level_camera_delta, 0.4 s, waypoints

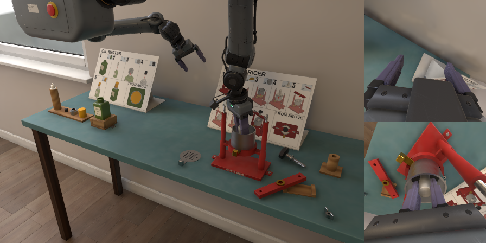R 204 533 981, 19 98 7, -35 0 94, 25. L 50 434 1484, 54 81 24, 84 -50 -22, 94. Base. Camera 1549, -1 45 89, 100 2 0

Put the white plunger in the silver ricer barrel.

R503498501500500499511 L501500500 B500500500
